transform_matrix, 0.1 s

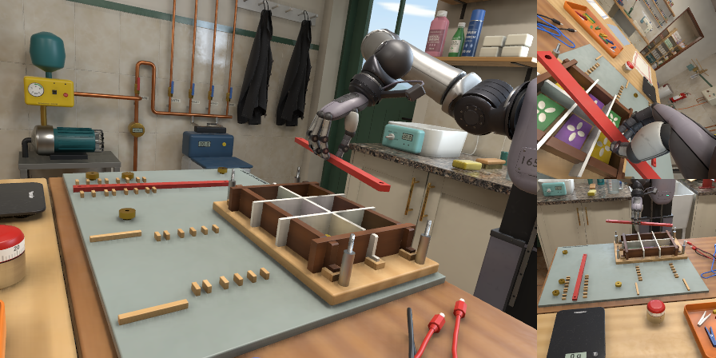R 461 -207 153, 0 0 -100, 96 -26 0, 14, tips 13 26 105, 18 52 105, 3 52 105, -10 59 102. Base. Camera 917 269 261, -54 -80 -25, -84 53 12
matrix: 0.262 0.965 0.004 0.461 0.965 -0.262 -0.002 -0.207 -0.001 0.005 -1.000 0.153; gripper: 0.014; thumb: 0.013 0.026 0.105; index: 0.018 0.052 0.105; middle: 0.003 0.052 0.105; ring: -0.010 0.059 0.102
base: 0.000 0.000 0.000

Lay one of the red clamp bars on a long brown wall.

matrix: 0.021 1.000 0.001 0.439 1.000 -0.021 0.008 -0.169 0.008 0.001 -1.000 0.144; gripper: 0.000; thumb: 0.013 0.039 0.101; index: 0.017 0.045 0.103; middle: 0.003 0.047 0.103
